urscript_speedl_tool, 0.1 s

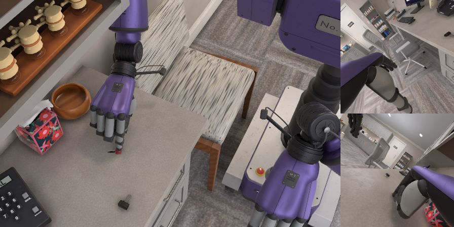R -183 1192 737, -11 86 -49, -18 -50 -84, 0, tips 37 78 140, 30 84 218, 11 76 130, -18 70 116, -39 68 104. L 278 1107 446, 0 100 0, 47 0 88, 168, tips 26 19 216, 37 -182 218, 7 -183 219, -22 -184 213, -49 -181 180. Camera 1214, 0 81 59, 100 0 0

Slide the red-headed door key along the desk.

speedl(in_tool([0.000, -0.002, 0.003, 0.00, 0.00, 0.00]), a=5) # right
rq_move(255) # right
set_thumb([0.000, 0.000, 0.000]) # right
set_index([0.000, 0.000, 0.000]) # right
set_middle([0.000, 0.000, 0.000]) # right
set_ring([0.000, 0.000, 0.000]) # right
set_little([0.000, 0.000, 0.000]) # right
speedl(in_tool([0.000, 0.000, 0.000, 0.00, 0.00, 0.00]), a=5) # left
rq_move(0) # left
set_thumb([0.000, 0.000, 0.000]) # left
set_index([0.000, 0.000, 0.000]) # left
set_middle([0.000, 0.000, 0.000]) # left
set_ring([0.000, 0.000, 0.000]) # left
set_little([0.000, 0.000, 0.000]) # left
